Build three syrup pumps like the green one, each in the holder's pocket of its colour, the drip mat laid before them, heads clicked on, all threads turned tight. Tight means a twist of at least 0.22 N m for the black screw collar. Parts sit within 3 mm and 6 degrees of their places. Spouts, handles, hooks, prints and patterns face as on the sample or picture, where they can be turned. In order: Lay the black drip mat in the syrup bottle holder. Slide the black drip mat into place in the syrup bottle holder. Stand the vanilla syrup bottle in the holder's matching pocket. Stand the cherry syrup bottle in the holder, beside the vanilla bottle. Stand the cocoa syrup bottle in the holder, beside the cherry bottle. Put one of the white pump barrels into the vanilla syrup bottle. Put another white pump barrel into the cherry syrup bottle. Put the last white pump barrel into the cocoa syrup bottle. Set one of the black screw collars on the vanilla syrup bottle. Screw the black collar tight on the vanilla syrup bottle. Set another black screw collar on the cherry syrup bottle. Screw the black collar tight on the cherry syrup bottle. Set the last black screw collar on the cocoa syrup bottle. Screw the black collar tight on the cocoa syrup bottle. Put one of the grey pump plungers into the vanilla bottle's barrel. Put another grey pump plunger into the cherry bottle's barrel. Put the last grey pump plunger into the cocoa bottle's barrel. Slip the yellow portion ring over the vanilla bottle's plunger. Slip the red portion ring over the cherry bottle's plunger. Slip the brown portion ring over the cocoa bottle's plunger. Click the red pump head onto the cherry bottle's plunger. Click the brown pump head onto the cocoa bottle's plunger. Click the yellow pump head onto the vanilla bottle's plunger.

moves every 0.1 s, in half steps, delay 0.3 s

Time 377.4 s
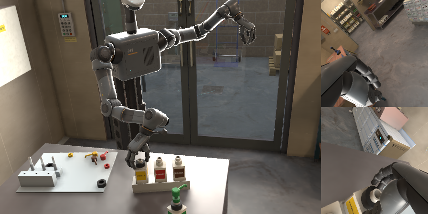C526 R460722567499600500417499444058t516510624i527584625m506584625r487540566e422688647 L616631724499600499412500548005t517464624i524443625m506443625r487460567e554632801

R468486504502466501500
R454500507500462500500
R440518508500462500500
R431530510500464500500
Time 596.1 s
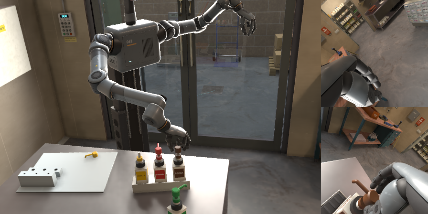C526 R505706567500600502598500521041t516517624i526574625m506575625r487542560e418638616 L616618724499600499412500548005t517464624i524443625m506443625r487460567e554619800

Rr500499502
R500498500
R500486500
R498462499500496500500
R492454503500488500500
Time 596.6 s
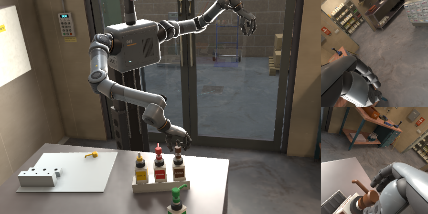C526 R505705567500600502598500521045t516516623i526577625m506577625r487541566e418638616 L616618724499600499412500548005t517464624i524443625m506443625r487460567e554619800

R482464512500474500500
R467482523500466500500
R448492530500462500500
R430506543502462501500
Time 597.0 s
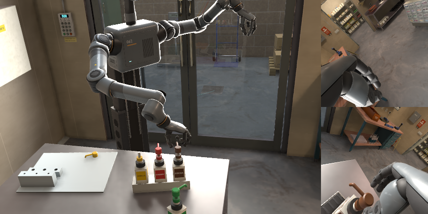C526 R505699567500600502597500525045t516516623i526577625m506577625r487540566e417636615 L616618724499600499412500548005t517464624i524443625m506443625r487460567e554619800

R416516552502462501500e431500504
R408524555502466501500
R407528557502468501500
R408532559502470501500
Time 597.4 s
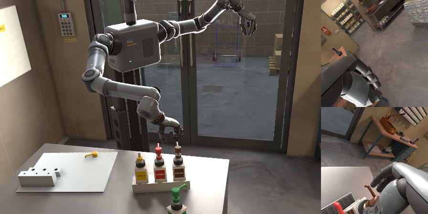C526 R495697574500600501587500550045t516516623i526577625m506577625r487540566e410636615 L616618724499600499412500548005t517464624i524443625m506443625r487460567e554619801

R409536557502472501500
R409538557502472501500e430490523
R409538557500472500500
R410538556500474500500
